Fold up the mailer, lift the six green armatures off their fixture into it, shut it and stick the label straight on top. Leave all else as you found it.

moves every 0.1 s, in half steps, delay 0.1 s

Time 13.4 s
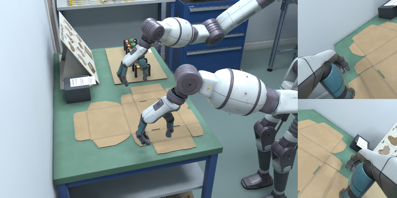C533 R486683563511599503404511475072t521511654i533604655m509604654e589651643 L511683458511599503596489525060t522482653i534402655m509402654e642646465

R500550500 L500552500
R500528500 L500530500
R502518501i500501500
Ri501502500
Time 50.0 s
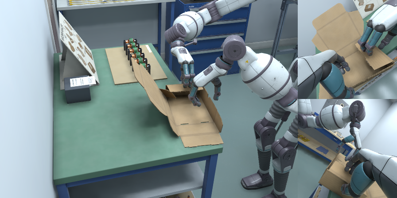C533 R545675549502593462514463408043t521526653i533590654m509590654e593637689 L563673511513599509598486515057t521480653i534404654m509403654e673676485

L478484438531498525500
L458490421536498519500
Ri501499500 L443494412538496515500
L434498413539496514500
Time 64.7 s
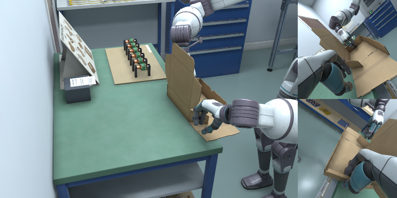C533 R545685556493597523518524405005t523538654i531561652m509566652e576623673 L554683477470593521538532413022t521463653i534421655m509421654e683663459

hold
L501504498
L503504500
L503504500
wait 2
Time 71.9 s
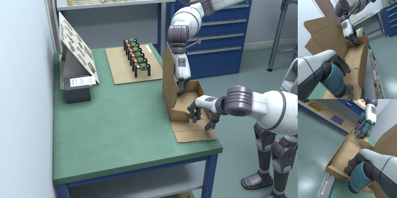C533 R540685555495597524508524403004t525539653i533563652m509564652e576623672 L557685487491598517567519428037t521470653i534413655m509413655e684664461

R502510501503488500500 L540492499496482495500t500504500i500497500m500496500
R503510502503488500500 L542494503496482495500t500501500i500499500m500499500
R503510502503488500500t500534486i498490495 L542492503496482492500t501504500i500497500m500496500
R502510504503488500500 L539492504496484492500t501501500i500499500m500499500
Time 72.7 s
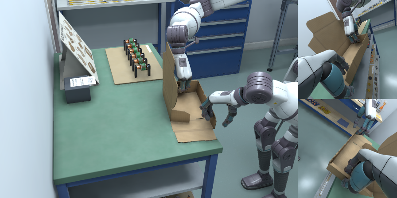C533 R541685555493597523519524405004t526540653i533564652m509563652e576623671 L572682488495599510582509443050t521477653i534407655m509407655e700665458

R500526503 L532524528
R500530503 L513512512500498500500
R499532504 Li500501500
hold
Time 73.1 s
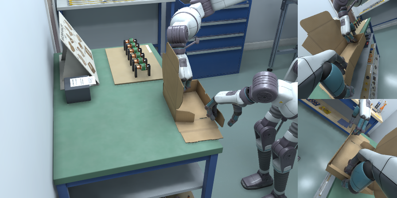C533 R541685555492597523519524405004t525539653i533563651m509563651e576623670 L577685492495599509583509445050t521477653i533406655m509406655e705666460

hold
hold
hold
L472510519500506500500e469510512
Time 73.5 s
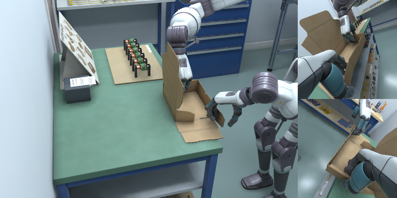C533 R541685555492597523519525405004t525539653i533563651m509563651e576623670 L577685492496599510583509445050t521477653i533406655m509406655e705666460

L448518534500512500500t500499500m500501500e440514521
L425514532504516501500i500502500
L417500512508518503500i500503500m500502500
L420494509511524505500t500498500i500502500
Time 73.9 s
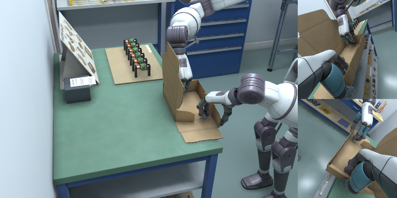C533 R541685555492597523519525405004t525539653i533563651m509563651e575623670 L565687497496599513577511438049t521477653i533409655m509408655e691668463

L427494516509528504500t500491499i500504499m499504499
L437494533506528505500t501481497i499508499m499508498
L447494546506526502500t501479495i499509498m499509497
L465500559505524496500t502477494i499510498m500510497
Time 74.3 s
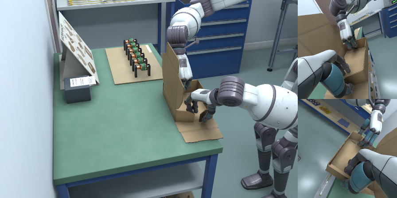C533 R541685555492597524519525405004t525539653i533563651m509563651e575623670 L553686503496598519564517425025t523461651i533417654m508416653e675666466

L479502566503522490500t501487496i500505498m500505498
L491506570500518483500t501487496i500509498m500509498
L500508572498514476500t500495499i500506499m500505500
L519512566497508473500t501492498i499508499m500508499
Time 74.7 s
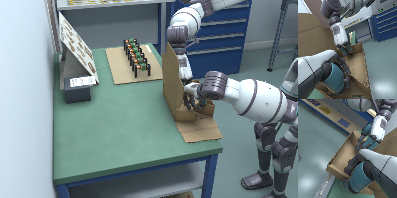C533 R541685555492597524519525405004t525539653i533563651m509563651e575623670 L552687517509598519555511417000t523445646i532427651m508425650e664664470

L535512555496504478500t501493498i499506499m500506499e493510520
L529508531t500497500i500504500m500505500
L509502509t498521507i502491503m501490505
L476496478503498507500
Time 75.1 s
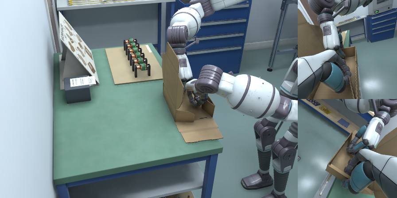C533 R541685555492597524519525405004t525539653i533563651m509563651e575623670 L557688524519597517554504416000t523447648i533428652m509428652e663665473

L457492454504498515500i501494502m500493503
L459488434505494521500t499511502i500496501m500496501
L476486424505492524500t500503501i500499500m500499500
L496488416506486522500t500503500i500496500m500497500
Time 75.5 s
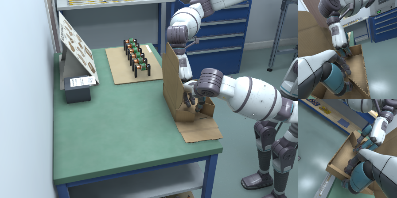C533 R541685555492597523519525405004t525539653i533563651m509563651e576623670 L550685513506598520556514418027t521466653i534420655m509419655e665664470

L506490420506484519500
L506496447503488512500m500498500
hold
L496504499
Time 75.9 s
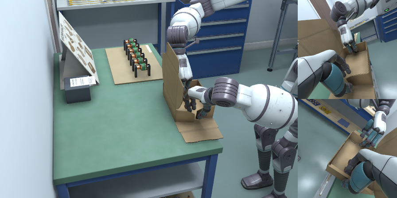C533 R541685555492597524519525405004t525539653i533563651m509563651e576623670 L551683502495597523560522423030t521467653i534417654m509417655e673665466

hold
hold
hold
hold
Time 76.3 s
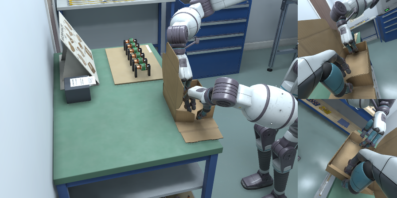C533 R541685555492597524519525405004t525539653i533563651m509563651e576623670 L551684502495597523560521423030t521467653i534417654m509417655e673665466

hold
L494504501
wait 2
L497502500
hold
R499524504 L498486496504498501500
R499512504 L501454488512496504500
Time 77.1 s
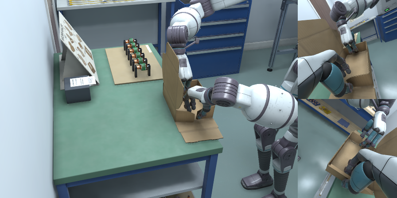C533 R541685555492597524519525405004t525539653i533563651m509563651e575623670 L551683503495597523560521423030t521467653i534417654m509417655e673665466

R501506506 L510438475518494506500
R501506506500498500500 L524450460524492508500
R502508504500494500500 L540478448526490509500
R502508504502492501500 L556502437526488509500
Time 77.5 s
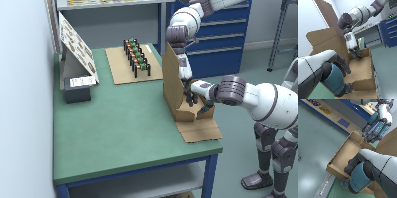C533 R541685555492597523520524405004t525540653i533563652m509564652e576623671 L554673497489593535563534430030t521467653i534417654m509417655e680666464

R503508502503492500500 L566518432523488509500
R503508502503492500500 L572528431520488507500e591524511
R503508502503492500500 L570532434516488504500
L566536436515492503500
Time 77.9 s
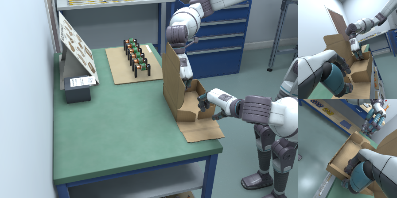C533 R541685555491597523524524406004t525540653i533564652m509564652e575623671 L566675485480586547566547441030t521467653i534417654m509417655e697670466

R500512503503496500500 L558548436516492504500
R500516503 L553562437523490506500
R500522503 L550574440530486507500
R500526503 L548574441533484506500
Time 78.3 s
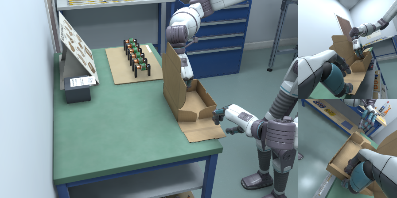C533 R541685555491597522526524407004t525540653i533564652m509563652e576623670 L577683472473578556567557453030t521467653i534417654m509417655e708674471

R500528503 L537560455524488505500
R500528503 L518536476512494501500
L502514494503498500500
hold
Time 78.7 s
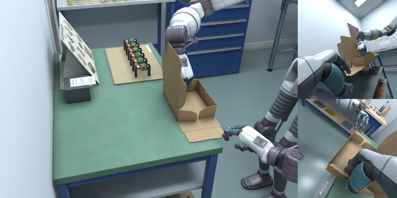C533 R541685555490597523526524407004t525539653i533563651m509563651e576623670 L584692465466568565568565467030t521467653i534417654m509417655e711677475

hold
L496500499
hold
L494498498
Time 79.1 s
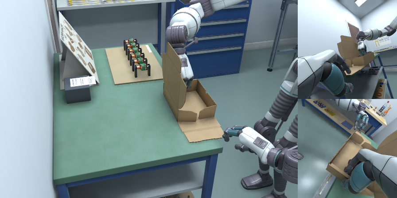C533 R541685555491597523526524407004t525539653i533563651m509563651e575623670 L584692466466569564568565467030t521467653i534417654m509417655e712677475

hold
hold
hold
L495528494510496500500
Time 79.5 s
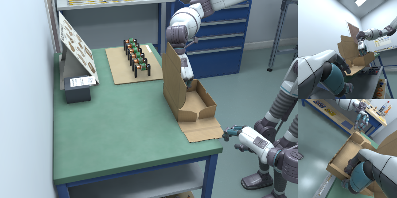C533 R541685555491597523526524407004t525539653i533563651m509563651e575623670 L583692465466569564568565467030t521467653i534417654m509417655e711677475

L491554491517492500500
L489568502518490498500
L484554516514490498500
L484536533510494497500
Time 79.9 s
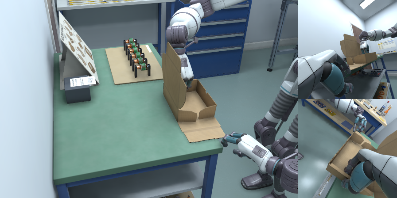C533 R541685555491597523526525407004t525539653i533563651m508563651e575623670 L582700465463562569570568477030t521467653i534417654m510418654e709680481

L481520543506496495500t500501500i500499500m499496501
L474476536501502496500
L469438527496510499500m499493501
L457416526491520506500t500502500i502490502m499491501
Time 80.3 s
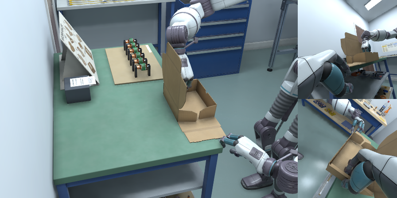C533 R541685555490597523526525407004t525538653i533562651m508562651e575623670 L581700471462559571570569481025t521468653i532425652m509421653e709681483

L453420530489526509500t500501500i502487503m499495501
L456430523488530513500t501502500i501490501m500499500
L458440517487532518500
L456448520488532521500t500502500i500494500m501500500
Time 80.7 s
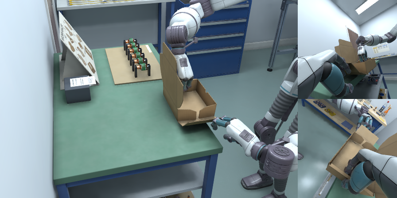C533 R541685556491597523526524407004t525538653i533562651m508562651e575623670 L573684476470562573559572464037t521469653i534412655m509413655e696677476

L451454527486532522500t500502500i500495500m500499500
L451458534488532521500t500502500
L450464538489532522500t500502500m500499500
L454476533491530523500i500499500m500499500
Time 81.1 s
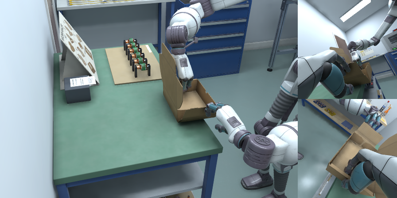C533 R541685556491597523526525407004t525538653i533562651m508562651e575623670 L564675482476564573538576447041t521471653i534408655m509412655e679672473

L458486531492528524500t500502500m500499500
L462492539493520517500
L465492556490514510500i500501500
L473498569484506501500m500499500
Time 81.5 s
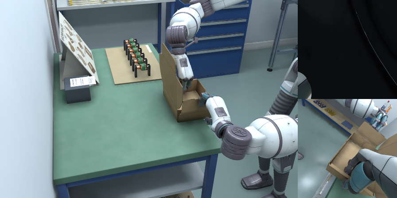C533 R541685555491597523526525407004t525538653i533562651m508562651e575623670 L557672489479564574517577438043t521473653i534408655m509411655e667668475

L479504571478502496500i500502500
L484512560473498493500
L485516548467498491500
L489516536464500491500
